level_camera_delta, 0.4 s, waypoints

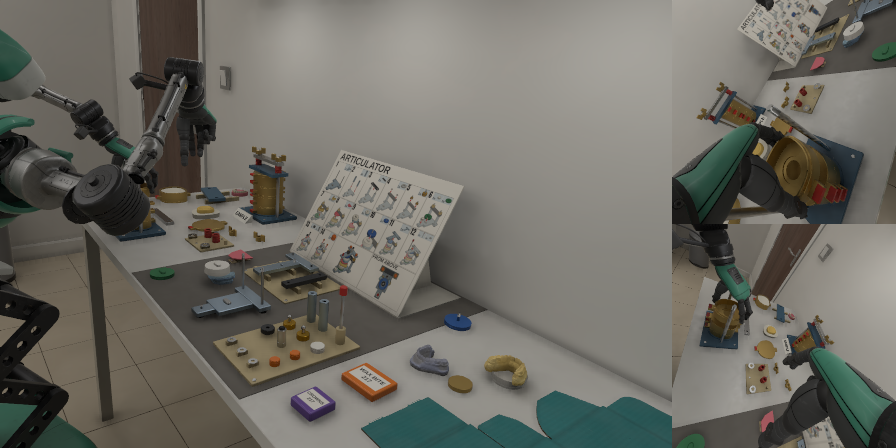R -324 250 1225, -1 100 1, -2 -1 100, 96, tips 15 -12 123, 24 104 125, 6 106 125, -10 40 66, -21 39 59. L -540 388 1425, -1 100 9, -100 0 -7, 89, tips 15 5 125, 24 -101 125, 6 -96 125, -10 -43 56, -22 -42 51. Base. Camera 513, 2 31 95, 100 -6 0

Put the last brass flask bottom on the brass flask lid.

R499500500500500500499t500501500i500500500m499500500r500500500l500500500 L499513499500500500485t501465501i499517503m500517499r500500500l501500500 B500500500
